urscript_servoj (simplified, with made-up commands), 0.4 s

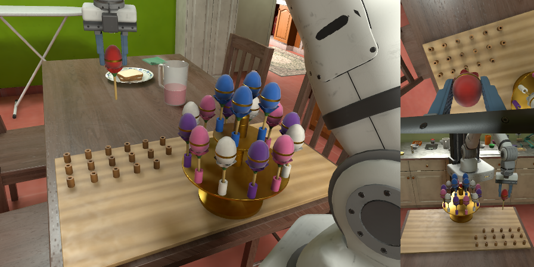R joints 9 35 80 -3 59 28, 686 -103 326, 9 -6 -99, -57 -82 -1, 40. Torso joints 542. Base. Camera 77 297 535, 55 -68 -49, -75 -66 7
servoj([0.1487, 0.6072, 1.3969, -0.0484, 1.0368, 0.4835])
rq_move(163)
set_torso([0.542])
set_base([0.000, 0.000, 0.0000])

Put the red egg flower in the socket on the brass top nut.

servoj([0.2480, 0.3970, 1.5983, -0.0383, 1.0458, 0.3799])
rq_move(174)
set_base([0.000, 0.000, -0.0003])
